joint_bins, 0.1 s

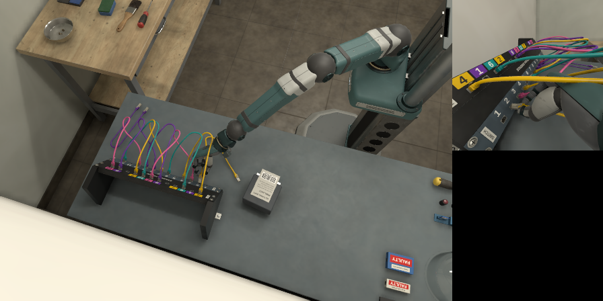R joints -45 73 49 5 58, 625 623 916, -5 68 -73, 100 5 -2, 1, tips 16 35 125, 16 58 126, 7 45 64. Torso joints 672. Base. Camera 357 938 2090, 16 -34 -93, -95 -30 -5

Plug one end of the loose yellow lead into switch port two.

128 128 129 126 128 0 128 128 128 128 128 128 128 128 128 128 128 128 128
